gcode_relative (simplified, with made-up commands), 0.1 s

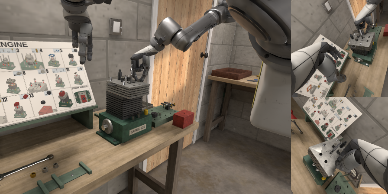R 610 -72 256, -1 0 -100, 92 40 0, 0, tips 17 39 134, 17 64 136, 7 47 74, -11 44 66. L 594 193 353, 0 0 -100, -81 58 0, 66, tips 12 -10 134, 26 -92 135, 7 -92 135, -11 -44 71. Base. Camera 43 511 422, 64 -71 -29, -73 -68 6

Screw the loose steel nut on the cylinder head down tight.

T1 G91 G1 X0.1 Y0.5 Z0.2 A0.2 B-0.1 C-11.0 S0.0
T1 M100 (middle) 0.1 0.1 -1.9
T1 M100 (ring) 0.0 0.5 -1.0
T2 G91 G1 X0.0 Y0.6 Z-0.1 A0.0 B0.0 C0.0 S66.4
